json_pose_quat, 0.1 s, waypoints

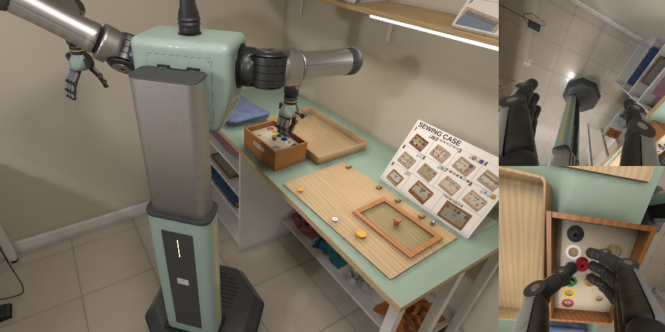R 495 -255 143, -1 0 -100, -86 51 1, 17, tips 0 -17 145, 23 15 146, 0 17 147, -23 15 146. L 198 527 369, 1 0 -100, 90 -43 1, 126, tips 0 76 145, 23 -74 147, 0 -74 147, -23 -74 147. Base. Camera -931 -437 917, 80 20 -56, 26 -97 2
{"right": {"position": [0.495, -0.255, 0.143], "rotation": [0.005, 0.493, -0.870, -0.004], "gripper": 0.017, "thumb": [0.000, -0.017, 0.145], "index": [0.023, 0.015, 0.146], "middle": [0.000, 0.017, 0.147], "ring": [-0.023, 0.015, 0.146]}, "left": {"position": [0.198, 0.527, 0.369], "rotation": [0.002, 0.846, 0.533, 0.002], "gripper": 0.126, "thumb": [0.000, 0.076, 0.145], "index": [0.023, -0.074, 0.147], "middle": [0.000, -0.074, 0.147], "ring": [-0.023, -0.074, 0.147]}, "base": [0.000, 0.000, 0.000]}

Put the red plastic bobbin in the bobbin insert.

{"right": {"position": [0.537, -0.222, 0.143], "rotation": [0.000, 0.551, -0.835, 0.000], "gripper": 0.002, "thumb": [0.000, -0.014, 0.144], "middle": [0.000, 0.013, 0.146], "ring": [-0.023, 0.014, 0.146]}, "left": {"position": [0.198, 0.526, 0.370], "rotation": [0.002, 0.847, 0.532, 0.005]}}
